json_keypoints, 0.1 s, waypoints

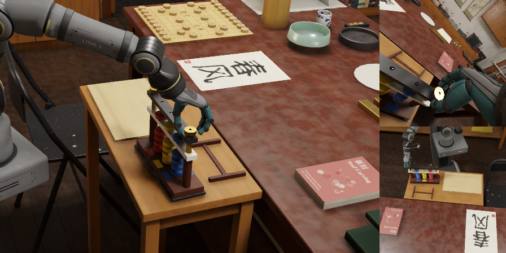R 377 -379 188, -2 0 -100, 86 -51 -2, 32, tips 12 17 104, 20 62 105, 5 62 106. Base. Camera -472 -1236 944, 60 60 -53, 74 -67 6
{"arm": {"points": [379.4, -378.4, 308.3, 354.5, -365.4, 188.7, 399.5, -392.0, 187.9], "thumb": [12.2, 17.0, 104.1], "index": [19.6, 61.8, 105.5], "middle": [5.1, 61.9, 105.6]}, "base": [0.0, 0.0, 0.000]}

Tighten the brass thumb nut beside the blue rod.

{"arm": {"points": [376.3, -379.3, 307.2, 351.7, -389.3, 187.1, 400.7, -368.4, 187.2], "thumb": [12.2, 16.3, 104.2], "index": [20.1, 62.4, 105.4], "middle": [6.0, 62.7, 105.4]}, "base": [0.0, 0.2, 0.000]}
